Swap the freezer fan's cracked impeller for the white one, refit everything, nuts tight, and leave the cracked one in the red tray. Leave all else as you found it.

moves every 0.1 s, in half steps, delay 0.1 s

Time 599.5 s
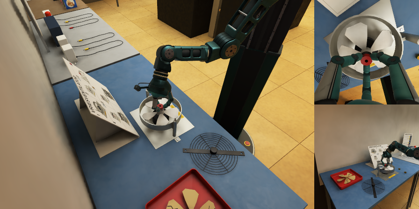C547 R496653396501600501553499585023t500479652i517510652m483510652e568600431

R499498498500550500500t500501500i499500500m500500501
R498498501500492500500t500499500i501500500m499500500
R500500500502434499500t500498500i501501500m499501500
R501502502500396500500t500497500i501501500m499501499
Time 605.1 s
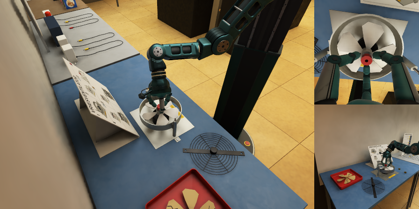C547 R496653397500600501474499597036t500473652i522513653m478513653e555592429

R501498497499450498500t500506499i494497499m503498499
R500500500500508500500t500505500i499499499m501499499
R500500500500566500500t500502500
R501500502500604500500t500503498i494497497m508496497
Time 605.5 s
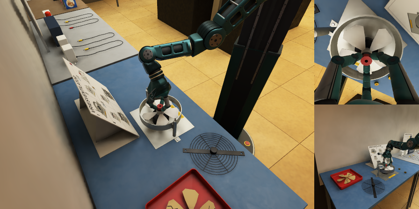C547 R495653396500600500440500580026t500479653i518510653m481511653e549586427

R503500501500618500500t500507496i489494495m513492494
R502500499500618500500t500511495i485491493m516491492
R502500499500618500500
R500500500501616502500m514492493
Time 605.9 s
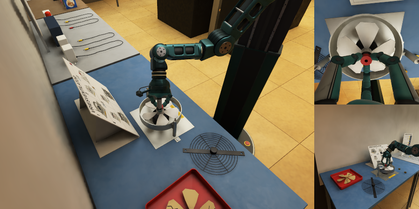C547 R496653397501600501514499599023t500479652i517510652m483510652e562596431

R501498497501618502500t500511495i487493494
R499498498499594503500t500506498i494496497m507496497
R499498498499550503500t500501500i499500500m501500500
R499498498501490502500t500499500i501500500m499500500
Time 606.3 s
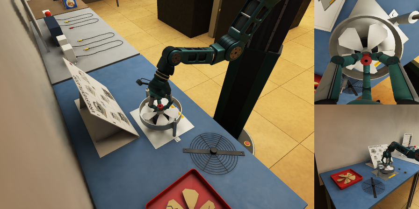C547 R496653396501600500579499561023t500479652i516510652m483510653e571601430

R500500500502432499500t500498500i501501500m499501500
R498500501500396500500t500498499i501501499m498501499
R497500499499384498500t500497499i502501499
R499500498499384498500t500495500i505503500m495503500
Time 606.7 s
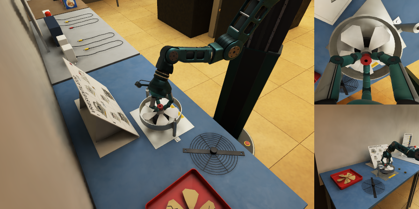C547 R496653397500600501554499584028t500476653i519511653m481511653e568600431

R500500500499382498500t500496500
R500500500499382498500t500504500i496498500m504498500
R498498501499382498500t500504500i496497500m505497500
R500498500499408498500
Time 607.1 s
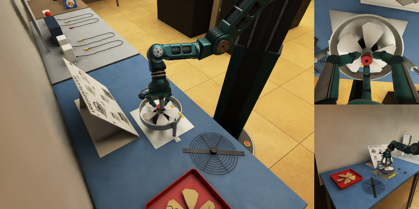C547 R496653396500600501474499597036t500473652i522513653m478513653e555592429

R502500499499452498500t500504501i496497500m505497500
R502500499500484500500i498499500m501500500
Rt500505500i500500499
Rt500502499i496497498m505497498
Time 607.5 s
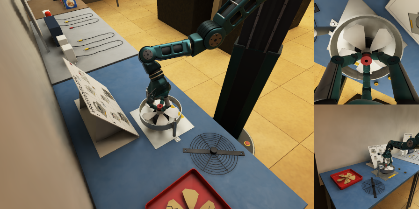C547 R496653396500600500436500577026t500478653i518511653m482510653e548585427

Rt500506497i490494495m511494495
Rt500507496i487493494m513493494
R500500500500526500500t500508496i487493494
R500500500500570500500m512493494
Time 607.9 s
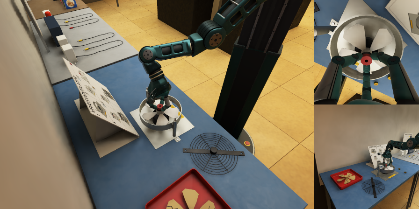C547 R496653396500600500436500577024t500479652i518510652m483510653e548585427

R500500500500604500500
R502500499500616500500t500509496i488493494m513493493
R502500499499618503500t500510496i486493494m515492493
R500500500499618503500i486492493m515492492
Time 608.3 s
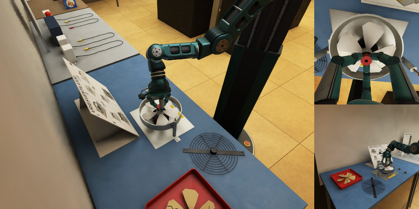C547 R496653397501600501493499600023t500479652i517510652m483510653e558594430

R500498500501618502500
R500498500500616500500t500511495
R499498498499592503500t500506498i493496497m508496497
R499498498499550503500t500501500i499500500m500500501
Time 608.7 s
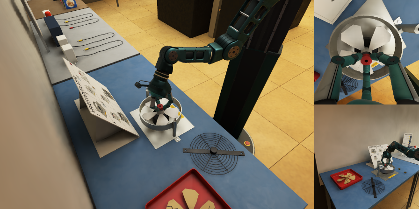C547 R496653396501600501569499572023t500479652i517510652m483510653e570601430

R500498500500492500500t500499500i501500500m499500500
R500500500502434499500t500498500i501501500m499501500
R500502500500396500500t500498499i501501499m499501499
R500502500499382498500t500497499i502501499m498501499
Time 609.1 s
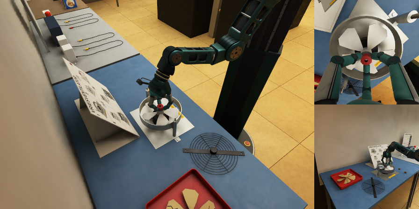C547 R496653397500600501570499571027t500477653i519511653m482511653e570601430

R498500501499382498500t500495499i504503499m495503499
R497498499499382498500t500496500i504502500
R500500500499382498500t500503501i497498501m504498500
R500498500499382498500t500503500i497498500m504498500
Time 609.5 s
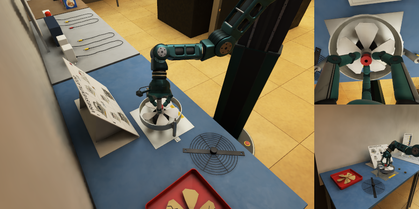C547 R496653396500600501495499600035t500472652i522513652m478513652e559595430

R502498499499408498500t500504500i496498500
R501498497499452498500t500505500i495497500m505497500
R502500499500510500500m501500500
R500500500500566500500t500504500i500500499
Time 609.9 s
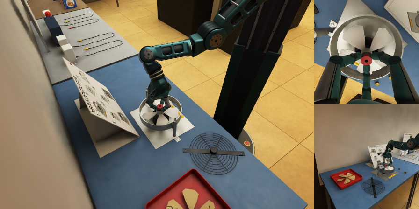C547 R496653396500600500437500578027t500477652i519511653m481511653e548585427

R503500501500604500500t500502499i496498498m505497498
R503500501500616500500t500506497i491495495m511494495
R500500500500618500500t500510495i486492493m515491492
R500500500500618500500t500511495i485492493m515491492
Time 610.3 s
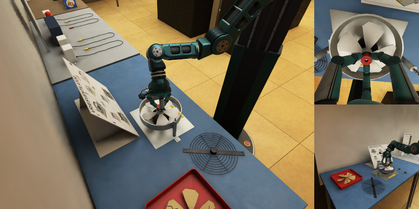C547 R496653397500600501493499600025t500478653i518510652m482510653e558594430

R500500500499618503500
R500500500499616503500i487493494m514492493
R499498498499592503500t500505498i493496497m507496497
R499498498501548502500t500501500i501500500m500500501
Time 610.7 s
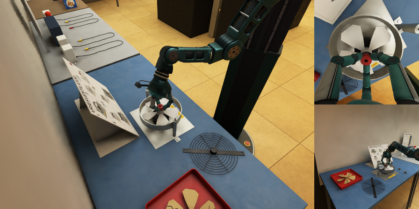C547 R496653396501600500569499572023t500479652i516509652m483510652e570601430

R497500499500490500500t500499500m499500500
R498500501502434499500t500498500i501501500m499501500
R498500501500398500500t500497499i501501499m499501499
R500500500500384500500i502501499m498501499
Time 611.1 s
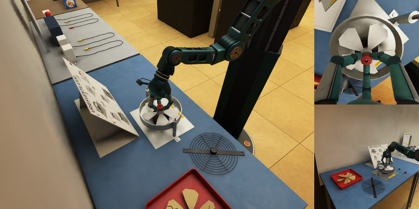C547 R496653397500600501570499571027t500477653i518511653m481511653e570601430

R500500500499382498500t500496500i504503500m495503500
R500500500499382498500
R499500498499382498500t500504501i497498501m504498500
R500500500499382498500t500504500i496498500m505497500
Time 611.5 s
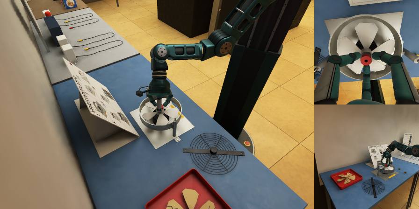C547 R496653397499600501495499600035t500473652i522513652m478513653e559595430

R502498499499408498500t500505500
R502498499499452498500t500501500i495497500m505497500
R502498499499484498500i498499500m501500500
Rt500504498i495497497m506497497
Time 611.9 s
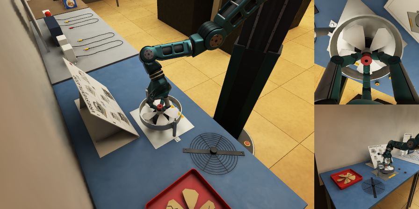C547 R496653396500600500437500578027t500478653i518511653m481511653e548585427

Rt500508496i490494494m511494494
Rt500508497
Ri489493494m511494494
R499498498501526502500t500508497i488493494m512493494
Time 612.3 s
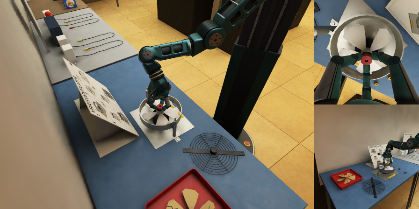C547 R496653397500600500436500577024t500479652i518510652m483510652e547585427

R499500498501570502500i487493494
R500498500500604500500t500509496m513493493
R500498500500616500500
R500500500500616500500
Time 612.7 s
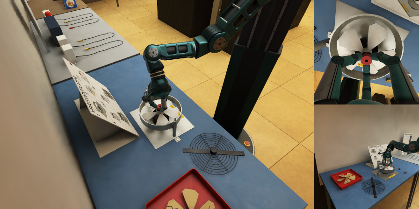C547 R496653397500600501473499596023t500479652i517510652m483510652e555591429

R500498500501616502500
R500498500501618502500
R500498500499618503500
R499498498499592503500t500505498i494496497m507496497
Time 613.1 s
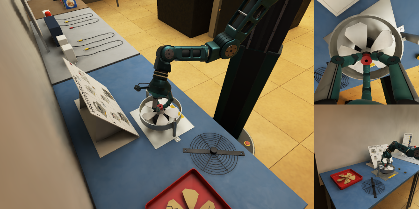C547 R496653396501600501553499585023t500479652i517510652m483510652e568600431

R499498498499550503500t500499500i499500500m501500500
R498498501500492500500i501500500m499500500
R498500501502434499500t500498500i501501500m499501500
R500500500502396499500t500498499i502501499m498501499
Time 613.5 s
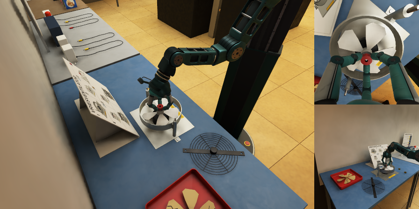C547 R496653396500600500580500559026t500478652i518511653m482510653e572602430

R500502500499382498500t500497500
R500500500499380498500t500496500i503502500m497502500
R500500500499380498500t500498500m497502500
R502500499499380498500t500503501i497498501m499500501
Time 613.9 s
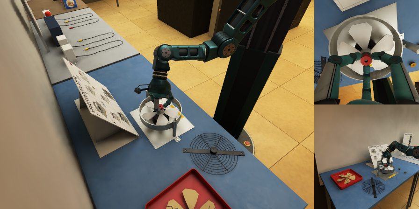C547 R495653397499600501516499599031t500475652i520512652m480512652e562597431

R502500499498384496500t500503500
R501498497498408496500t500504501m500500501
R501498497499450498500t500505500i495497499m500500499
R502500499500508500500i497498499m500500499
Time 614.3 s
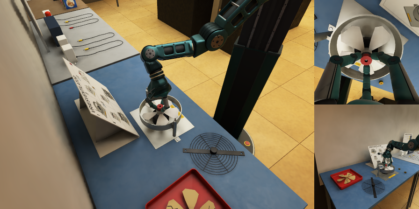C547 R495653396500600500442500581029t500477652i518511653m478512653e549586427

R503500501500568500500t500501500i498499499m502499499
R503500503500604500500t500504498i493496497m507496498
R503500503500616500500t500508496i488493494m512493495
R501500502500618500500t500511495i485491492m514492494
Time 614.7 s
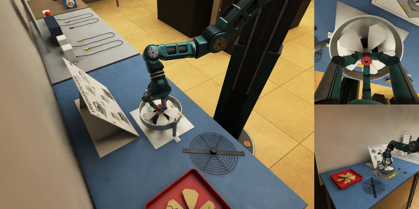C547 R496653396500600501472499596026t500478653i517510653m480511652e555591429

R501500502498620501500t500511495
R501498502499620503500
R503498501501620502500m511493495
R500498500499594503500t500505498i493496497m506497498
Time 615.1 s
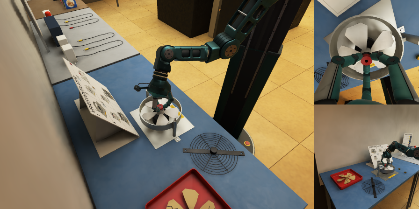C547 R496653396501600501552499585024t500479652i517510652m482510651e568600431

R500498500499550503500t500501500i499500500m499500500
R500498500501492502500t500499500i501500500
R500498500502434499500t500498500i501501500m499501500
R500500500500396500500t500498499i502501499m498501499
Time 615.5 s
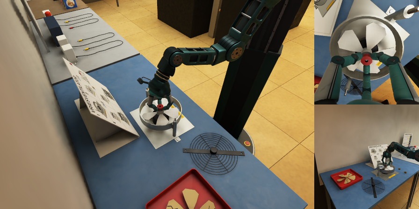C547 R496653396500600500580500560026t500478653i518510653m481511652e571601430

R498500501498384501500t500497500
R498500501498382501500t500496500i503502500m497501500
R497498499500382500500t500497500i503502500m499501500
R499498498499382498500t500505500i496498500m502499501
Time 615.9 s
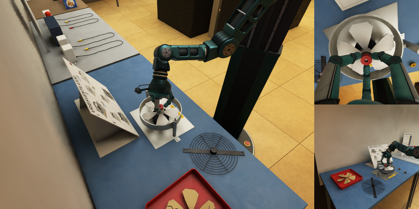C547 R496653397500600501515499599031t500475652i520511652m479512651e563597431

R500498500499384498500t500505500m502499501
R500498500499408498500t500505500m502499501
R500500500500450500500t500501500i499500500m503498501
R500500500m504498500
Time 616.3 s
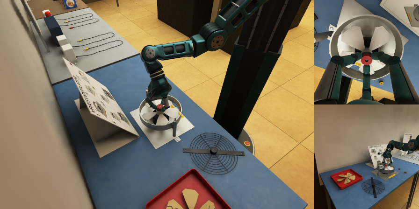C547 R496653396500600500442500581027t500478653i518511653m480511652e549586427

Rt500502499i497498499m502499499
Rt500507497i491495496m506496496
Rt500509496i488493494m509495495
Rt500508497
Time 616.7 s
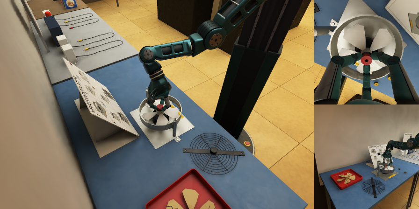C547 R496653396499600500436500577026t500479652i518510653m482511652e548585427

R500498500500524500500
R500498500500568500500m509495496
R500498500500604500500i489493495
R500498500500616500500t500508497i488493494m510494495
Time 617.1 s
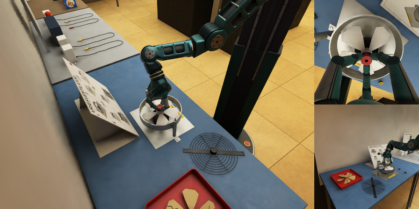C547 R496653396500600501454499589024t500480652i517510652m482510652e551588428

R500500500500618500500t500509496i487492493m511494494
R500500500501616502500t500510496i486491493m512493494
R501498502499616503500
R501498502499618503500t500510496
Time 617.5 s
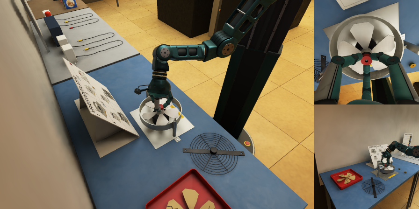C547 R496653396501600501534499594024t500480652i517510652m482510652e565598431

R500498500499594503500t500505498i493495496m506497497
R502500499500550500500t500500499i501500500m501500500
R504500498500492500500t500498500i502501500m500500499
R504500498502434499500t500497500i502501500m500500499
